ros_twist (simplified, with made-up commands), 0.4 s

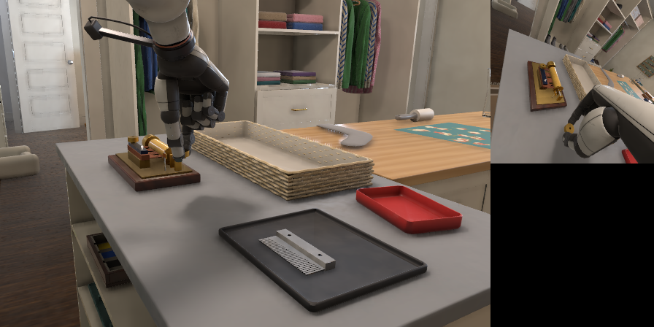R 562 -172 108, 0 0 -100, 100 6 0, 7, tips 21 47 176, 22 86 177, 9 64 89, -15 61 79, -31 59 72. Camera -135 -503 287, 92 28 -26, 29 -96 2

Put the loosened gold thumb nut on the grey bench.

twist: {linear: {x: -0.035, y: -0.043, z: -0.083}, angular: {x: 0.00, y: -0.01, z: -0.70}}
gripper: {position: 0.000}
thumb: {thumb_x: 0.000, thumb_y: 0.000, thumb_z: 0.000}
index: {index_x: 0.000, index_y: 0.000, index_z: 0.000}
middle: {middle_x: 0.000, middle_y: 0.000, middle_z: 0.000}
ring: {ring_x: 0.000, ring_y: 0.000, ring_z: 0.000}
little: {little_x: 0.000, little_y: 0.000, little_z: 0.000}
